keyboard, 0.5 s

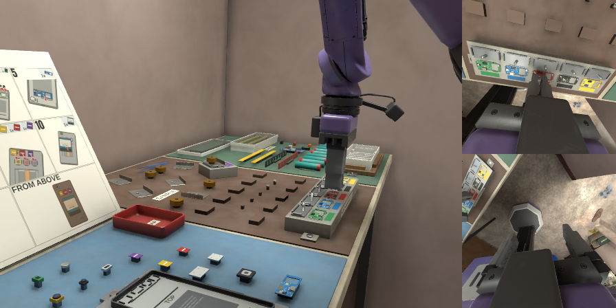R 509 -56 792, 0 100 0, 85 0 52, 94. L 193 199 719, 0 100 0, 41 0 91, 7. Base. Camera 252, 1 21 98, 100 -3 0

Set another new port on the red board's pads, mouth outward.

L> d1 f3 x1
